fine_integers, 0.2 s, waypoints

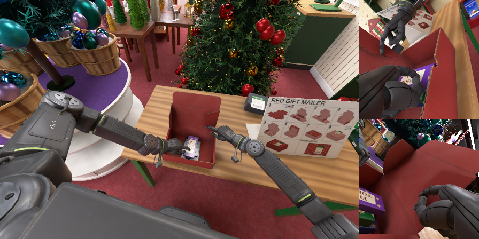R 521 -55 94, 28 48 -83, 48 67 56, 0, tips 27 66 79, 24 95 100, 4 34 54, -9 32 50, -18 31 46. L 406 98 42, 10 -18 -98, -61 77 -21, 0, tips 28 -65 79, 24 -93 101, 5 -34 54, -8 -32 49, -19 -32 46. Base. Head 15 52. Camera 124 19 683, 60 16 -78, 26 -97 0
52057,-5488,9426,8627,27530,8631,0,2732,6563,7945,2407,9463,10044,443,3390,5389,-866,3180,4962,-1849,3125,4558,40580,9779,4169,-10095,29164,-3203,0,2788,-6527,7939,2431,-9320,10115,468,-3361,5376,-832,-3177,4941,-1858,-3193,4603,0,0,0,2629,8995

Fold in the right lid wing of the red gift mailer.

51703,-5551,9354,8687,27544,8666,0,2787,6568,8013,2060,9529,9904,441,3321,5391,-878,3121,5000,-1837,3148,4605,40478,9871,3681,-10113,29250,-2917,0,2773,-6547,7930,2269,-7953,10477,467,-3362,5368,-835,-3199,4959,-1805,-3202,4563,10,0,-3,2626,8995
